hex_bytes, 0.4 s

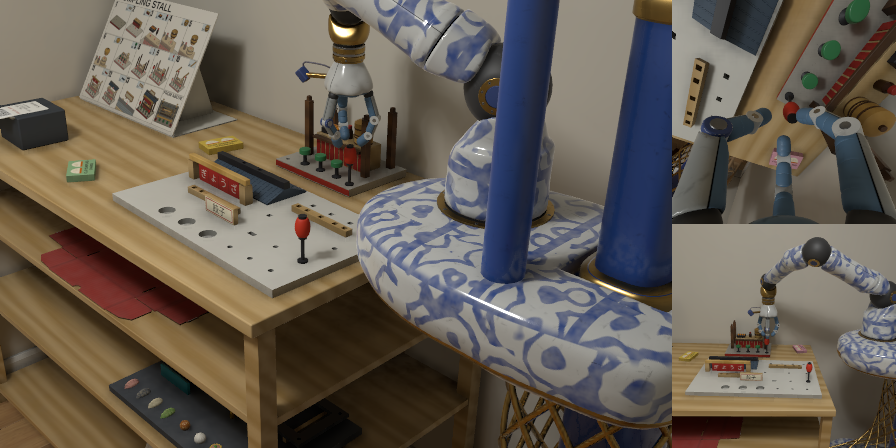R 30 527 1495, 1 100 1, 73 -1 68, 34, tips 0 -25 147, 21 13 147, -22 12 147. Base. Camera 647, 1 43 90, 100 -1 0

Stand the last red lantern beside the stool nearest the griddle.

5F84F0635800800800C17800800800800800800800800800800800800
